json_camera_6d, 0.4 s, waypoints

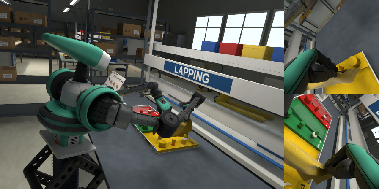R 297 153 1284, 11 89 44, -29 -40 87, 0, tips 16 39 126, 25 50 126, 4 47 125, -10 43 56, -22 42 51. L 130 157 1198, 7 92 39, -59 -28 76, 0, tips 16 -43 126, 25 -53 126, 7 -52 126, -10 -43 56, -22 -41 51. Base. Camera 1491, 11 -96 -27
{"right": {"position": [0.297, 0.153, 1.284], "rotation": [-0.950, 0.225, -0.218, -0.294, -0.398, 0.869], "gripper": 0.000, "thumb": [0.016, 0.039, 0.126], "index": [0.025, 0.050, 0.126], "middle": [0.004, 0.047, 0.125], "ring": [-0.010, 0.043, 0.056], "little": [-0.022, 0.042, 0.051]}, "left": {"position": [0.130, 0.157, 1.198], "rotation": [-0.804, 0.280, -0.524, -0.591, -0.280, 0.757], "gripper": 0.000, "thumb": [0.016, -0.043, 0.126], "index": [0.025, -0.053, 0.126], "middle": [0.007, -0.052, 0.126], "ring": [-0.010, -0.043, 0.056], "little": [-0.022, -0.041, 0.051]}, "base": [0.000, 0.000, 0.000]}

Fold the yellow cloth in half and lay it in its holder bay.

{"right": {"position": [0.291, 0.173, 1.298], "rotation": [-0.954, 0.202, -0.221, -0.288, -0.420, 0.861], "gripper": 0.000, "thumb": [0.017, 0.062, 0.117], "index": [0.021, 0.040, 0.122], "middle": [0.005, 0.039, 0.120], "ring": [-0.010, 0.043, 0.056], "little": [-0.021, 0.041, 0.051]}, "left": {"position": [0.122, 0.176, 1.215], "rotation": [-0.806, 0.261, -0.531, -0.590, -0.286, 0.755], "gripper": 0.000, "thumb": [0.017, -0.065, 0.117], "index": [0.021, -0.042, 0.121], "middle": [0.006, -0.042, 0.120], "ring": [-0.010, -0.042, 0.056], "little": [-0.022, -0.041, 0.051]}, "base": [0.000, 0.000, 0.000]}
